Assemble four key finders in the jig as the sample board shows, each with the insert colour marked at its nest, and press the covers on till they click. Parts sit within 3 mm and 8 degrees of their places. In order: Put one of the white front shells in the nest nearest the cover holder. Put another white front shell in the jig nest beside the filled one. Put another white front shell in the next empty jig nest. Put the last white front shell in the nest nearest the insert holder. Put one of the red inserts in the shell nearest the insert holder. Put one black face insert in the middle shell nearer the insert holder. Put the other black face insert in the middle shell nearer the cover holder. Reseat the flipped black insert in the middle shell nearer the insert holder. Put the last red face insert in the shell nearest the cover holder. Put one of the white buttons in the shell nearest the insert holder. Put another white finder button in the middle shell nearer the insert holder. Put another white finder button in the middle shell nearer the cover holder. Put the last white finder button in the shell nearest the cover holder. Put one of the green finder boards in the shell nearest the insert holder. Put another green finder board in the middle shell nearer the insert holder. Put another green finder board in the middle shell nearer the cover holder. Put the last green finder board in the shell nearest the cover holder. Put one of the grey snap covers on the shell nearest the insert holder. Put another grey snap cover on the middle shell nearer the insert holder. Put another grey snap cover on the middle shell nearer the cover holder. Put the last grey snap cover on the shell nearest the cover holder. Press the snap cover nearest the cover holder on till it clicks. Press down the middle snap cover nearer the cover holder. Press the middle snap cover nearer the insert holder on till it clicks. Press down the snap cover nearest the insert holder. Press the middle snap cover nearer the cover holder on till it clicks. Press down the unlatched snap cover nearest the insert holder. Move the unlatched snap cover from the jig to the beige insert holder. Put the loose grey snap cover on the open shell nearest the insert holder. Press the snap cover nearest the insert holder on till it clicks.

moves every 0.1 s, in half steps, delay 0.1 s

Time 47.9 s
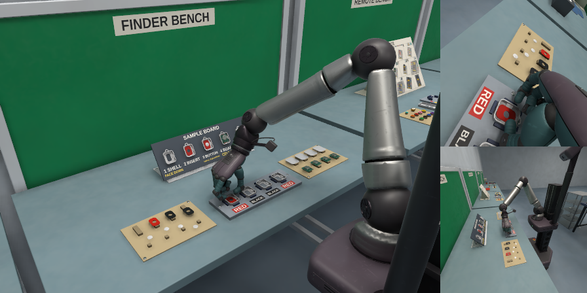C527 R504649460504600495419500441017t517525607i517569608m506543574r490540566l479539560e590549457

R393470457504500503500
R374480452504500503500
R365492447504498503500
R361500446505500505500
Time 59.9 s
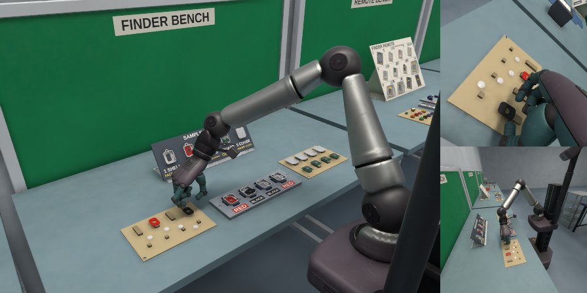C527 R475648449501600500422500437020t517523607i517571607m506543574r490540566l479539560e572553459

hold
hold
hold
hold
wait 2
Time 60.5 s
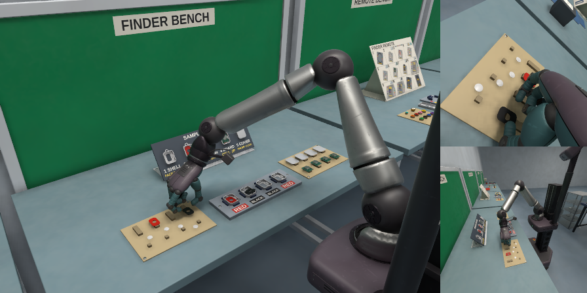C527 R473651448501600500422500437020t517523607i517571607m506543574r490540566l479539560e568555460

R504498501
R506496503
hold
R504498501
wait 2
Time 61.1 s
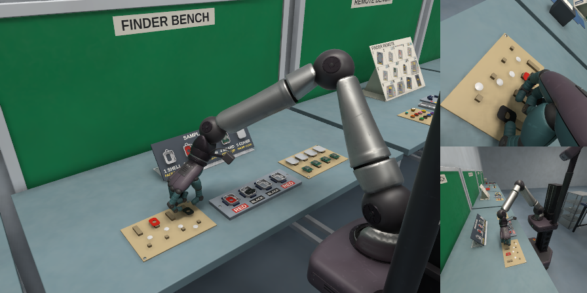C527 R473651448501600500422500437020t517523607i517571607m506543574r490540566l479539560e568555460

R502508500t500501500i500499500
R502518500500498502500t500504499i500497499m500500498r500500498l500500498
R502522500t500501500i500499500m500500501r501500500l500499500
R502520500t500503499i500498499m500500499r500500499l500500499
R502512498t500499500i500500501m500500501r500500501l500500501
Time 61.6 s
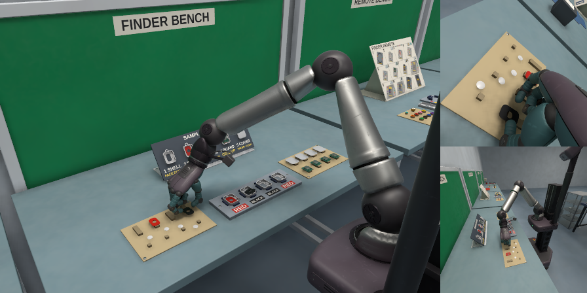C527 R473653449500600500423500436016t517525606i517569607m506543573r490540565l479539559e568557461

Rt500502500i500497500m500500499r500500499l500500499
Rt500501501i500499501m500500501r500500501l500500501
Rt500501500i500498500m499500500r500501500l501500500
Rt500503500i500496500m500500501r500500501l501500501
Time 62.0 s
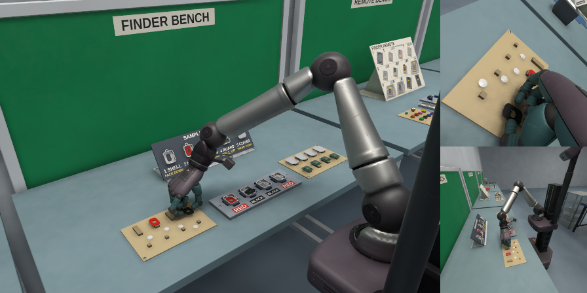C527 R473655448500600500423500436014t517526606i517567607m506543573r490540565l478539559e567557462

Rt501504500i501495500
hold
Rt500503500i500495500
Rt500498500i500499500
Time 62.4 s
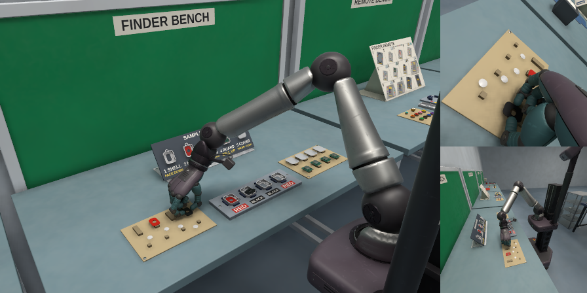C527 R473655448500600500423500436009t518529607i518564608m506543574r490540566l479539560e567557462

Rt500500499i501497499m500500499r500500499l500500499
Rt500503498i501496497m500500497r500500497l500500497
R504498501
R504486501t500505498i500495498m500500497r500500497l501500497
